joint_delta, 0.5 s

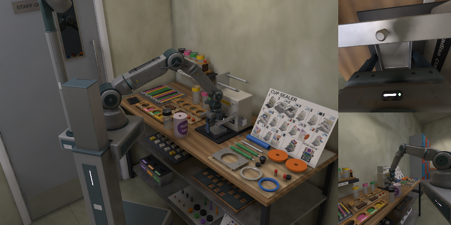R joints 51 64 1 78 -1 38 -105, 444 -462 795, -1 0 -100, 82 -57 -1, 102. Torso joints 588. Base. Camera -1213 -848 1785, 82 34 -46, 35 -94 -7

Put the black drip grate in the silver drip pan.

R488413497563506524514500 B500500500
